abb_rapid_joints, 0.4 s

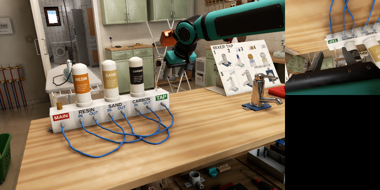R joints -33 -3 100 -14 47 22, 665 340 196, 59 17 -79, -28 96 0, 60. Base. Camera -196 543 398, 95 -8 -30, -10 -99 -6
MoveAbsJ [-32.6,-3.5,100.3,-13.6,47.4,22.3], vmax, fine, tool0;
g_MoveTo 60.2;
Set_base [0.0,0.0,0.0];

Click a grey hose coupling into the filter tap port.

Stop;
